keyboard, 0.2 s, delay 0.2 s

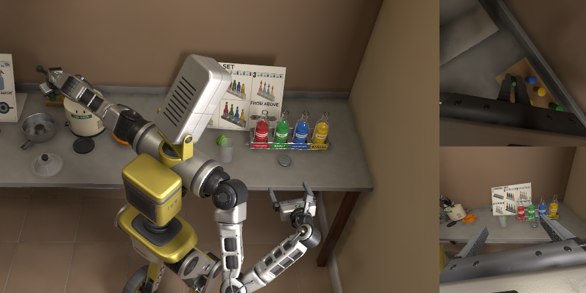R 314 1288 973, -18 16 97, 98 -7 19, 110. L -677 1532 1645, -34 87 36, 72 -1 69, 10. Base. Camera 1588, 5 75 66, 100 -6 0

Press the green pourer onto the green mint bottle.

L> d5 r37 e2 x10
